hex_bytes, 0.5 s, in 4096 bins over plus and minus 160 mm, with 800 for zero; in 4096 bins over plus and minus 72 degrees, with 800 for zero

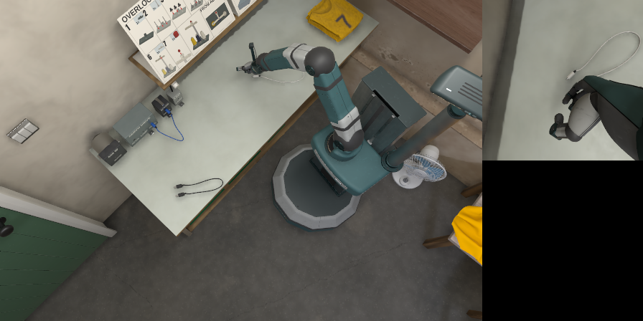R -30 1485 929, -82 56 13, 56 73 38, 14, tips 17 26 106, 18 68 108, 6 44 74. Base. Camera 1583, -2 95 31, 100 2 0

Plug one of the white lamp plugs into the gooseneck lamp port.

7A6AE95CB7C16C640AD92800800800800800800800800800800800800
